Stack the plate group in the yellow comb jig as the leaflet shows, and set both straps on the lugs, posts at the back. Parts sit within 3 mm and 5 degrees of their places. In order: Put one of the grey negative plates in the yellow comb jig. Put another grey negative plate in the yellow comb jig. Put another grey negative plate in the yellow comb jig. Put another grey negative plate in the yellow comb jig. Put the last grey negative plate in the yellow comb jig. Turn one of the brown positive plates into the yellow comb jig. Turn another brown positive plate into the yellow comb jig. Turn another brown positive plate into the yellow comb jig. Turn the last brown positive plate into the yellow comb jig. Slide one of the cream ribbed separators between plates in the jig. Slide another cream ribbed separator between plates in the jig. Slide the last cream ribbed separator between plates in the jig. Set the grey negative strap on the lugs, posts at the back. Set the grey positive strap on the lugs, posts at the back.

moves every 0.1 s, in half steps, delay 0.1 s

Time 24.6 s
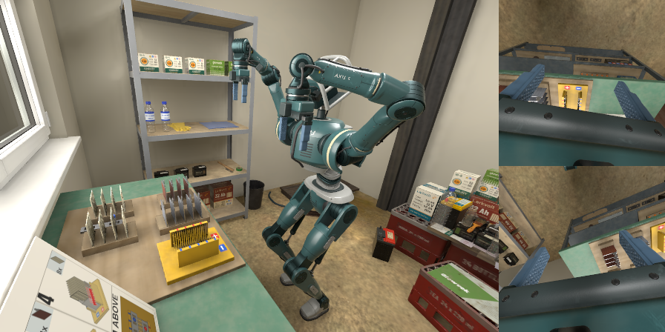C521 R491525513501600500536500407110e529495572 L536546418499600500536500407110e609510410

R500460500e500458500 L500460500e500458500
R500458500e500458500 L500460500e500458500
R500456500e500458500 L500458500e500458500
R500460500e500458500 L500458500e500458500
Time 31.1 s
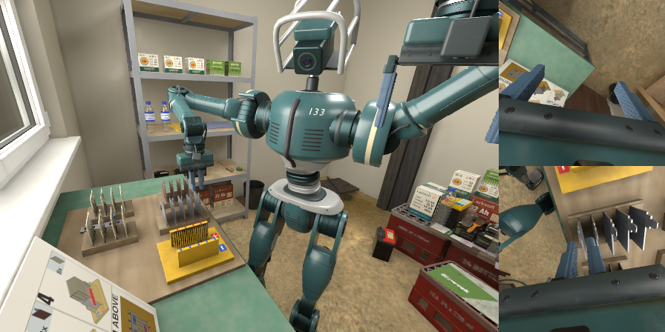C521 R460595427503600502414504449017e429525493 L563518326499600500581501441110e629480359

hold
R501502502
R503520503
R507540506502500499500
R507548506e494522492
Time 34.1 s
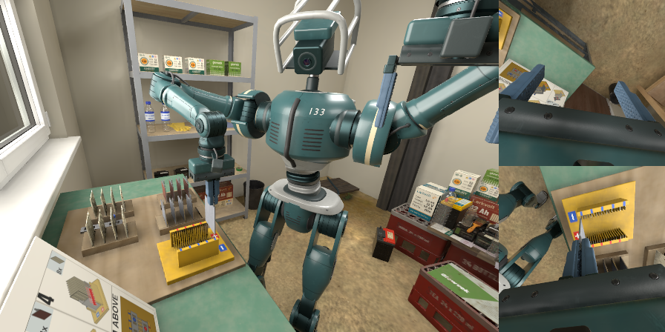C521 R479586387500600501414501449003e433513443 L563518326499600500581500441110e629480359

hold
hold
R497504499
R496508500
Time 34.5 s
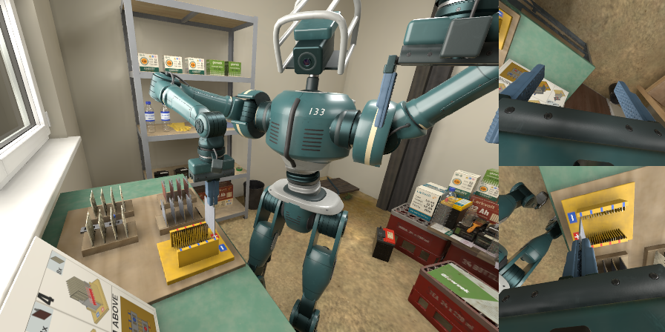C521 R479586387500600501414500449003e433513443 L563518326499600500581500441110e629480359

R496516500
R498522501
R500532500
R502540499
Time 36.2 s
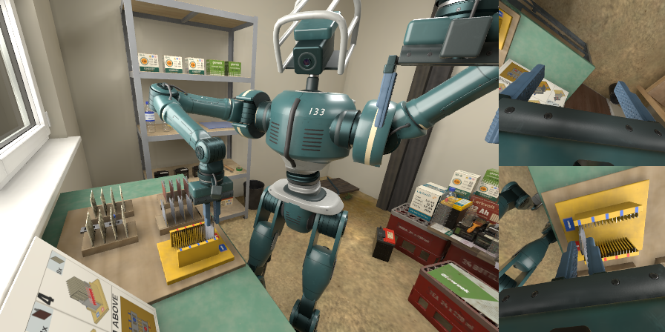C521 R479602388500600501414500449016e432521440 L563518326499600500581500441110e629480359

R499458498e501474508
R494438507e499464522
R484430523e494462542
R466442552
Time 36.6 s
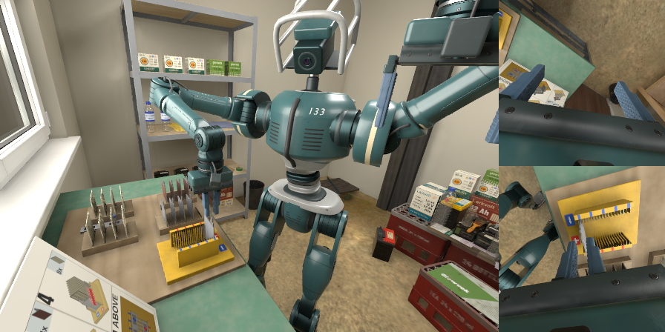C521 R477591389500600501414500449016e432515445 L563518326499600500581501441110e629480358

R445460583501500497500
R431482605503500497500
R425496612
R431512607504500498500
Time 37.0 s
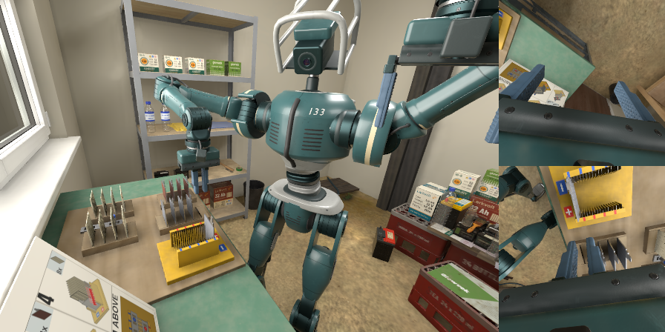C521 R464585409502600501414502449016e427518473 L563518326499600500581501441110e629480358

R439530595
R456552568
R478576534e505526531
R493580510
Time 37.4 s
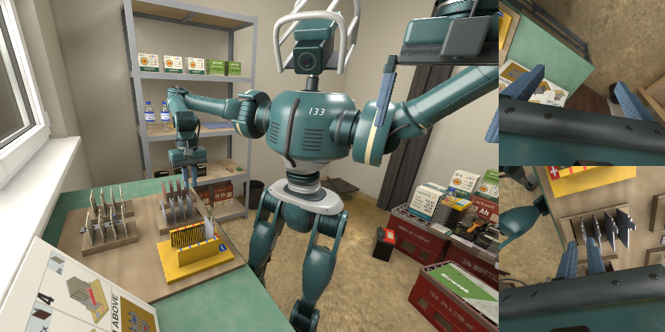C521 R455596424503600502414504449016e428526492 L563518327499600500581501441110e629480359

R498566501
R500542500
R500518500500500500500
hold
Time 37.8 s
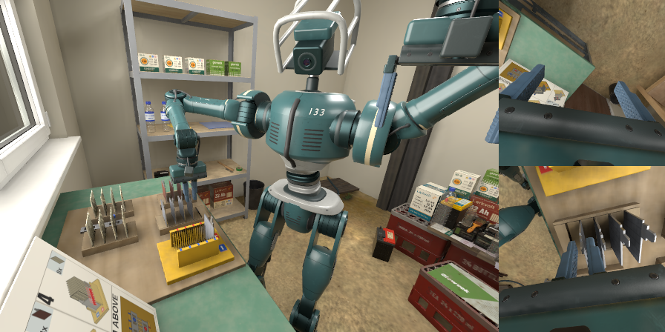C521 R455605424503600503414504449016e428528489 L563518326499600500581500441110e628480359

hold
R500500500500500500485
hold
hold
hold
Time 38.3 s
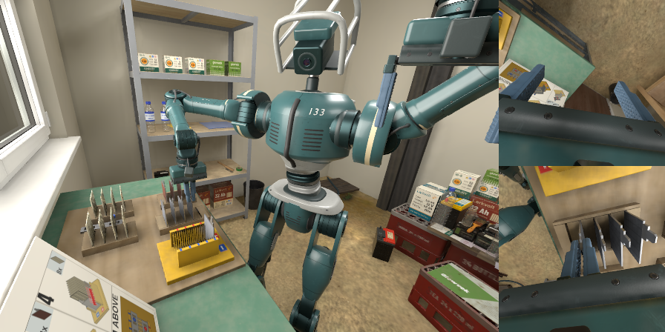C521 R455605424503600503414504449003e428528489 L563518326499600500581500441110e628480359

R500496500
R500472500
R499442498
R500418496
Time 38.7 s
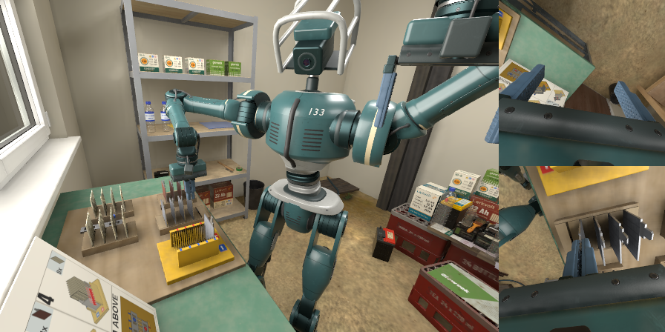C521 R455600424503600503414504449003e428527491 L563518326499600500581500441110e628480359

R506408489
R522422455e494454448
R538446418499500503500e490442397
R552472390e496444362
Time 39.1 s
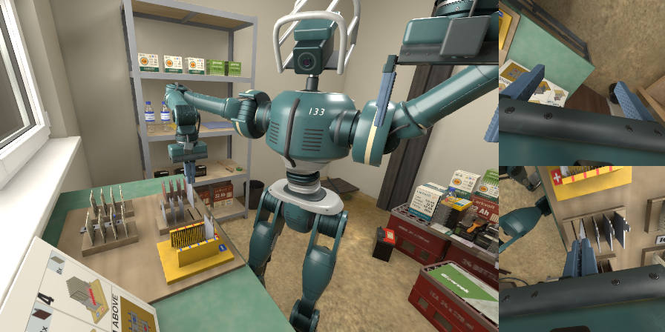C521 R459584415502600503414503449003e427519481 L563517327499600500581500441110e629480359

R557490381499500503500
R556500385
R552508394496500502500
R540516421
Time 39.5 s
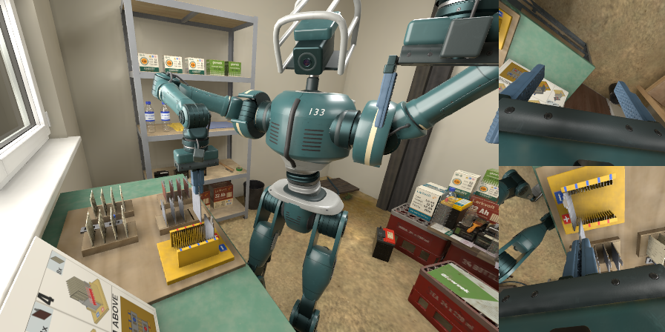C521 R470583391500600502414501449003e431513452 L563518326499600500581500441110e628480359

R524522450
R509514476
R501506493
hold
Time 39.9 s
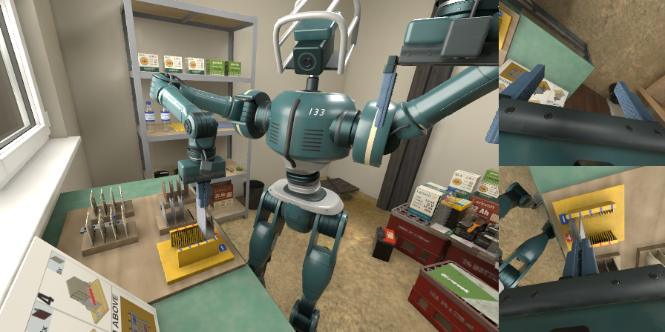C521 R474586384500600501414500449003e433514444 L563518326499600500581500441110e628480359

hold
R498502501
R498508501
R498516501
R500522500
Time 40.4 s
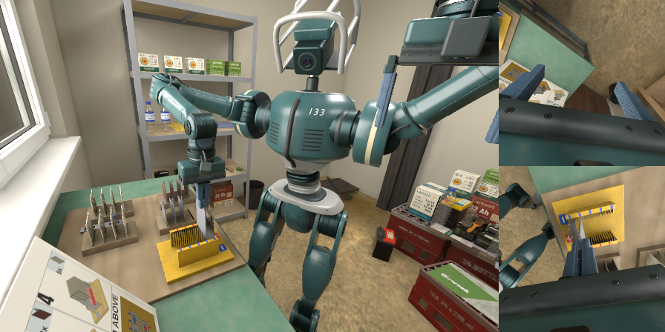C521 R473587384500600501414500449003e432515444 L563518326499600500581500441110e628480359

R500532500e502506490
R500542500
R500546500
R500544500
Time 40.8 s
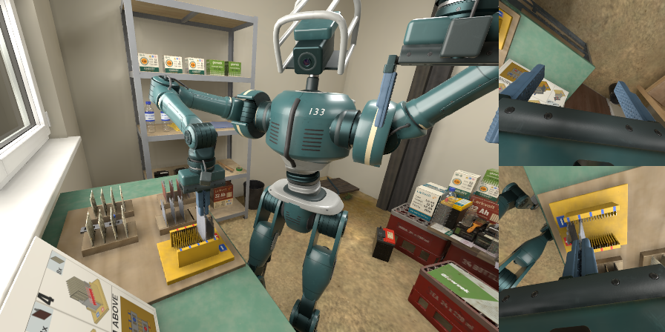C521 R473595384500600502414501449003e432518442 L563518326499600500581501441110e629480359

R500536500
R500526500
R501514502
hold
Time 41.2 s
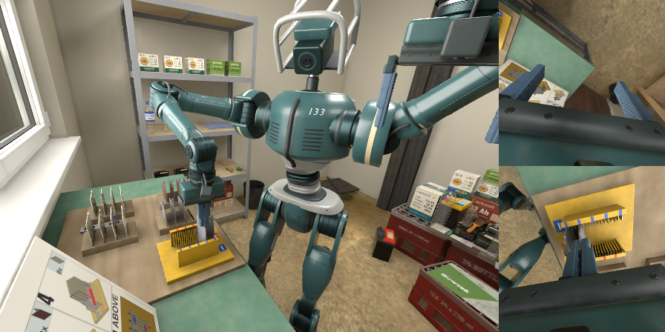C521 R473602384500600501414500449003e432521441 L563518326499600500581500441110e629480359

hold
hold
R500502500500500500513
hold
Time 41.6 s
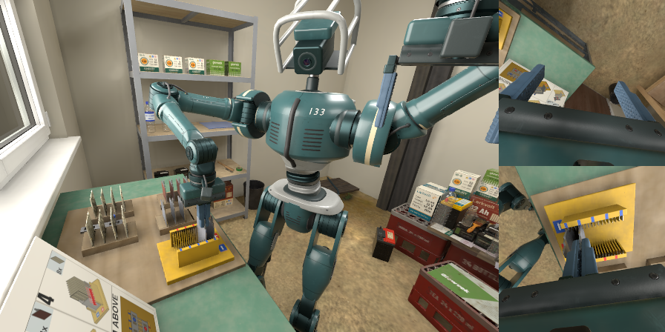C521 R473602385499600501414500449007e432521441 L563518326499600500581500441110e629480359

R500500500
hold
R500484500
R500458500
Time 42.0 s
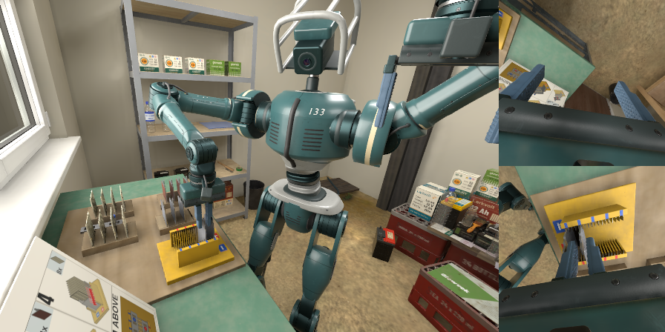C521 R474601385499600501414500449016e432520441 L563518326499600500581500441110e629480359

R494438507
R484432523
R463442549502500499500
R441460583e476490609
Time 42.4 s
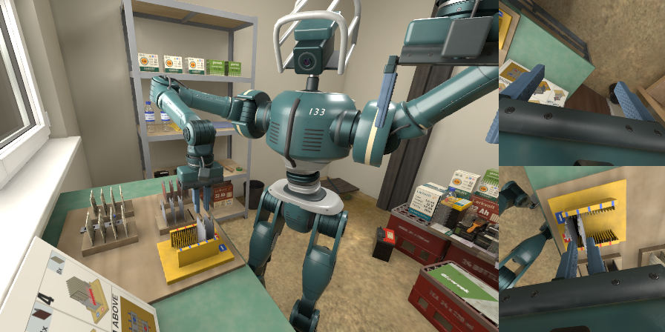C521 R470588389500600501414500449016e430515450 L563518326499600500581501441110e629480359

R427480602503500497500e477508635
R422496611e486524646
R428514604e497536637
R437530591502500499500
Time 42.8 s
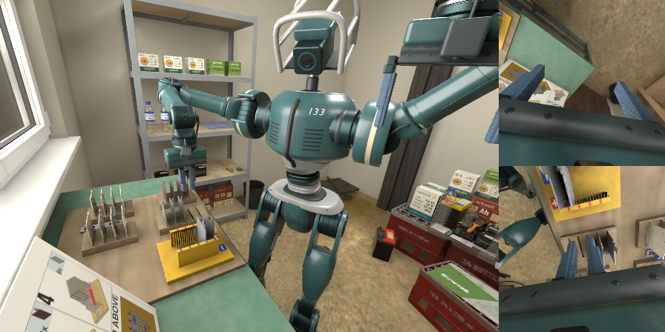C521 R454586411502600502414503449016e427519480 L563518326499600500581501441110e629480358

R454552564504500498500
R475576533
R493580510
R500566500
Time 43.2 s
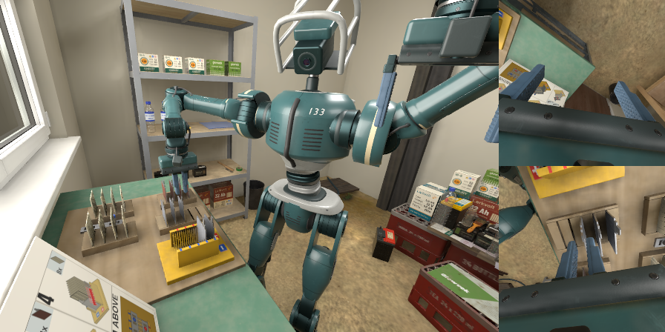C521 R448600420503600503414504449016e428527489 L563518326499600500581501441110e629480359

R500542500
hold
R500504500
hold
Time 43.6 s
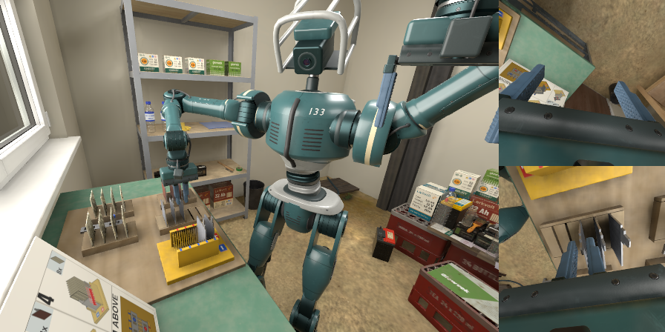C521 R448606420503600503414504449016e427528487 L563518326499600500581500441110e629480359

hold
R500500500500500500485
hold
hold
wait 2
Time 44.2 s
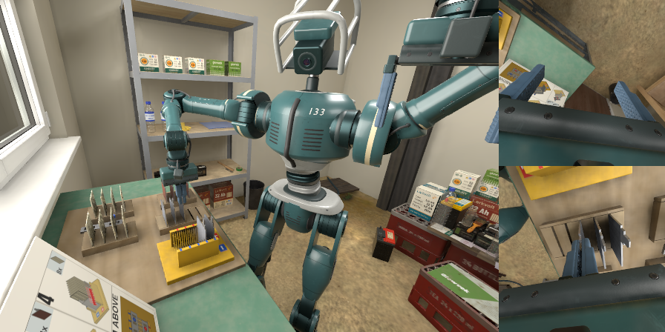C521 R448606420503600504414504449003e427528487 L563518326499600500581500441110e629480359

hold
R500486500
R500466500
R500438500e505480515
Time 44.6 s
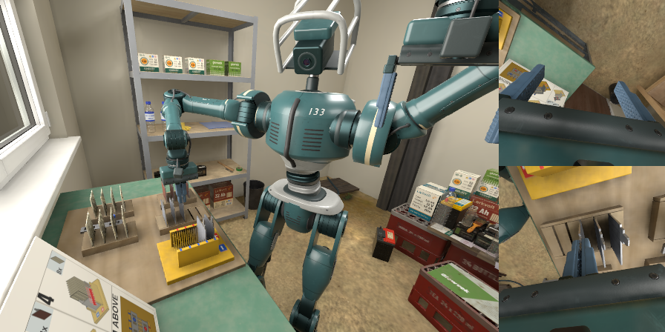C521 R448603420503600503414504449003e427527488 L563518326499600500581500441110e629480359

R500412500e506472515
R505408487e503468501
R517422469
R531444441501500502500
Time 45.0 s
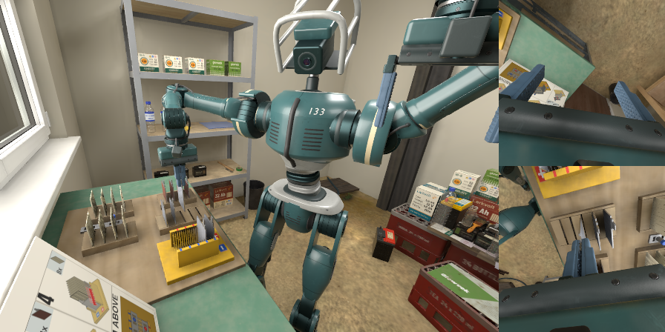C521 R450585417503600503414504449003e428521487 L563518326499600500581500441110e629480359

R543464413499500503500
R553484398
R558496393498498501500e511466372
R553506398497500503500e519476380
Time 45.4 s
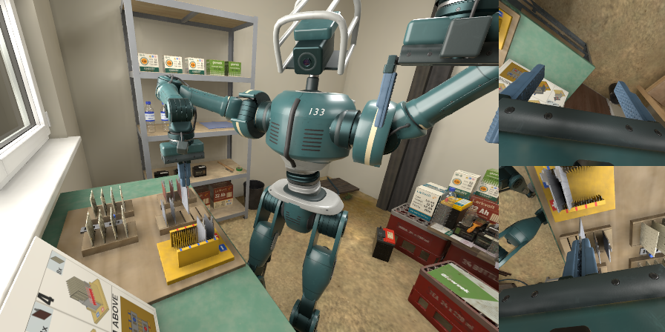C521 R460580397501600503414503449003e428513463 L563518326499600500581500441110e628480359

R549516408e524490391
R536524429498500501500e521500419
R522528455
R508524479
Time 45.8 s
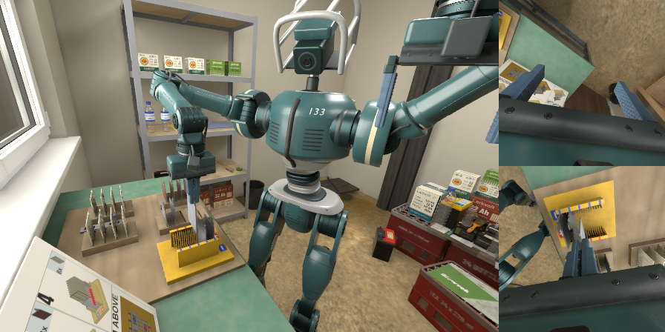C521 R468585382499600503414501449003e433512445 L563518326499600500581500441110e629480359

R504512494
hold
hold
hold
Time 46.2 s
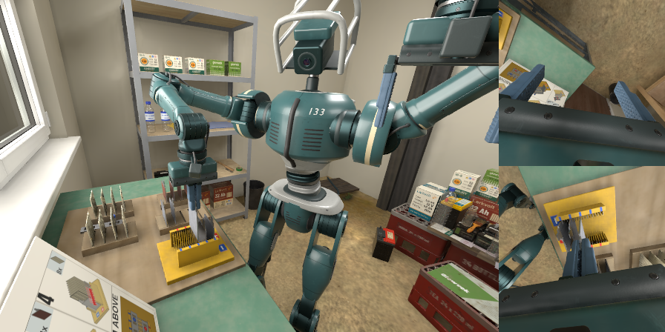C521 R469586381499600502414501449003e433513444 L563518326499600500581500441110e629480359

R498502501
R497508499
R499516498
R500522500
R500532500
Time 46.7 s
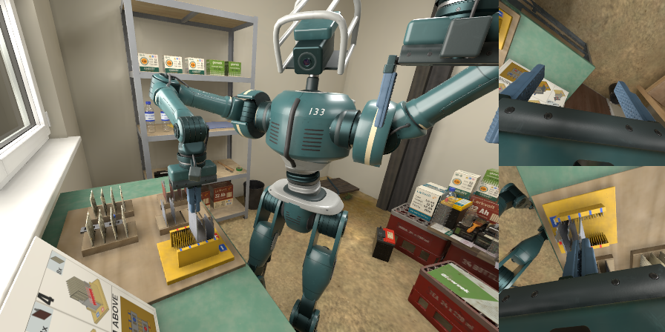C521 R468589381500600502414501449003e433515443 L563518326499600500581500441110e629480359

R500540500
R500546500
R500544500
R501536502
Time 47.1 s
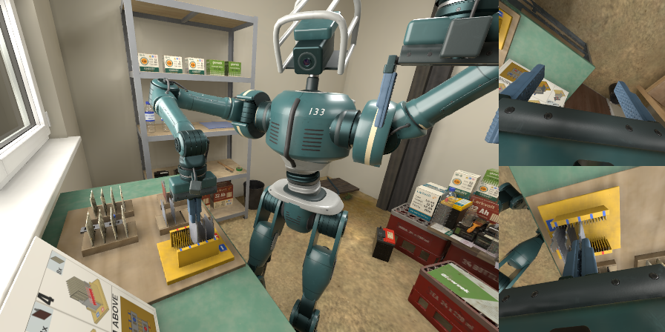C521 R468599381499600502414501449003e432519441 L563518326499600500581500441110e629480359

R501526502
R500514500
hold
hold
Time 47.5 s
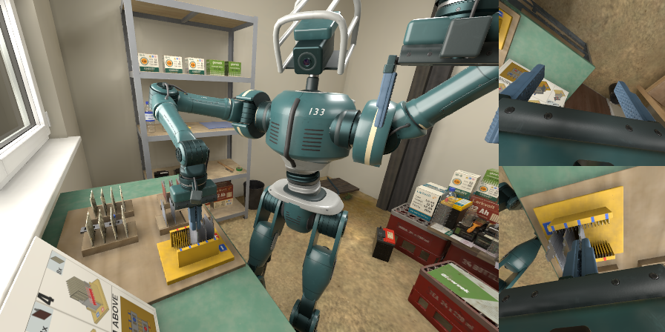C521 R468602381499600502414501449003e432521441 L563518326499600500581500441110e629480359

R500500500500500500513
hold
hold
hold
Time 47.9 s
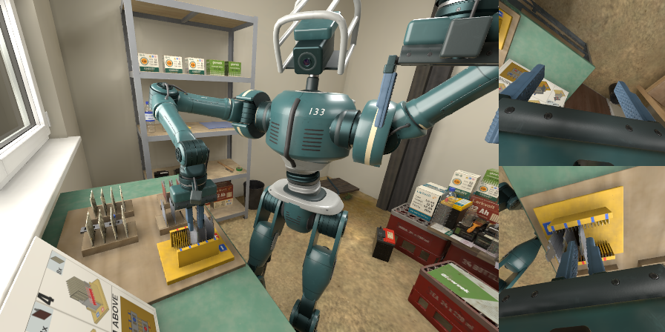C521 R468602381499600502414500449016e432521441 L563518326499600500581500441110e629480359

R500488500
R500466500
R497444503
R490434513e499464527
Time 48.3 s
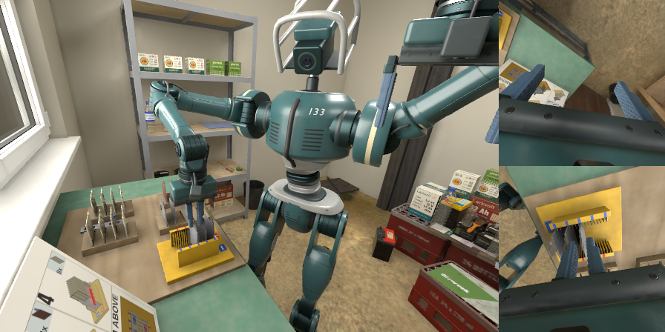C521 R468596382499600502414500449016e432518442 L563518326499600500581501441110e629480358

R474440535
R451456563
R435474586501500497500
R427488596
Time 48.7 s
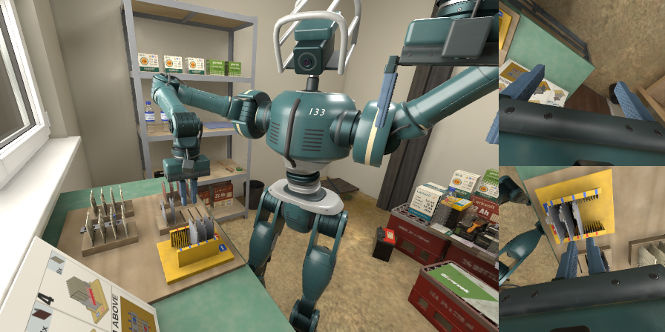C521 R459586393500600502414501449016e428515459 L563518326499600500581501441110e629480359

R427500596503500497500
R429508592e498526615
R441522579e505528594
R459534555502500499500e505526561
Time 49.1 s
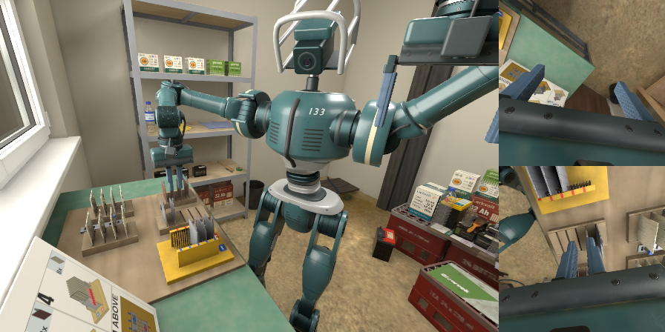C521 R445587412502600502414503449016e427521483 L563518326499600500581501441110e629480358

R476554530e501524528
R490572511e497520503
R497576503
R500560500
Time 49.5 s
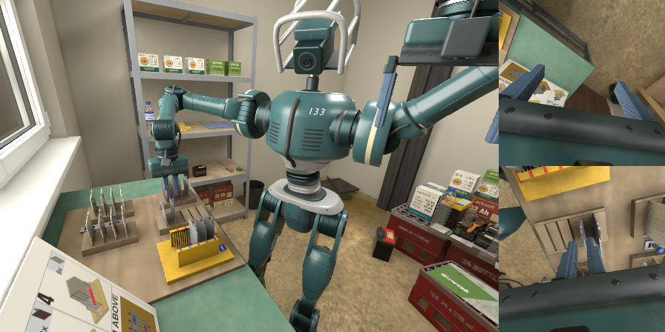C521 R442601416503600503414504449016e427525486 L563518326499600500581501441110e629480359

R500536500
hold
hold
hold
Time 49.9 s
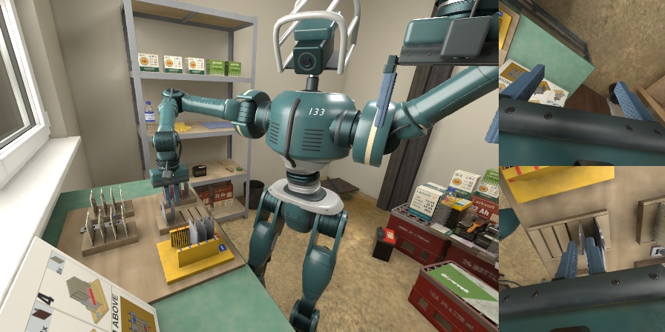C521 R442605417503600503414504449016e427527485 L563518326499600500581500441110e629480359

R500500500
R500500500500500500485
hold
hold
hold
